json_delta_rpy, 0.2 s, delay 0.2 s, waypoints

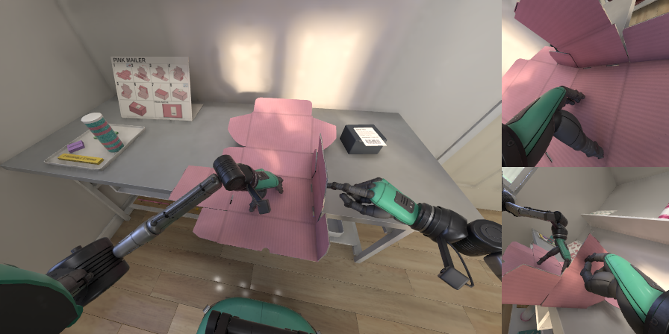R 419 -167 881, 34 63 -70, 33 61 72, 0, tips 33 78 94, 28 110 122, 5 40 64, -9 37 59, -22 38 54. L 449 29 796, 2 0 -100, -72 70 -1, 96, tips 15 12 123, 21 -106 124, 4 -106 125, -13 -107 122, -28 -104 102. Base. Head 10 38. Camera 152 15 1264, 67 14 -73, 17 -98 -3

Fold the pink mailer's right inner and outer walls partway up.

{"right": {"position": {"x": 5.8, "y": 68.7, "z": -8.8}, "rotation": {"roll": -10.6, "pitch": 6.0, "yaw": 8.5}, "thumb": {"thumb_x": 0.2, "thumb_y": 0.3, "thumb_z": 0.5}, "index": {"index_x": 0.6, "index_y": 1.4, "index_z": -0.6}, "middle": {"middle_x": 0.0, "middle_y": -0.1, "middle_z": -0.2}, "ring": {"ring_x": 0.0, "ring_y": 0.1, "ring_z": -0.2}, "little": {"little_x": 0.2, "little_y": 0.0, "little_z": 0.0}}, "left": {"position": {"x": -1.4, "y": 2.9, "z": -8.1}, "rotation": {"roll": 1.2, "pitch": 1.7, "yaw": 0.3}, "thumb": {"thumb_x": 0.4, "thumb_y": -0.8, "thumb_z": 0.6}, "index": {"index_x": 0.0, "index_y": 0.3, "index_z": 0.1}, "middle": {"middle_x": -1.0, "middle_y": 5.1, "middle_z": 2.1}}, "base": {"forward": -0.2, "left": 0.6, "turn_left": 0.0}}
